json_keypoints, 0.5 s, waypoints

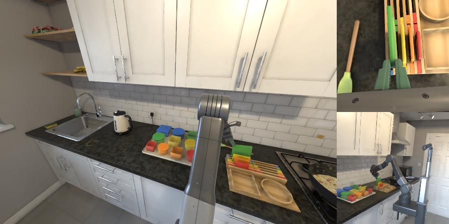R 637 -238 179, 4 -56 -83, -100 3 -7, 8. Base. Camera -79 24 691, 88 25 -40, 27 -96 0
{"arm": {"points": [631.6, -170.9, 278.9, 650.5, -238.3, 180.5, 622.7, -237.5, 178.5]}, "base": [0.0, 0.0, 0.000]}

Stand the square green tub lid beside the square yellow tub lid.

{"arm": {"points": [633.7, -168.2, 271.9, 646.9, -239.1, 175.4, 626.4, -238.3, 174.2]}}
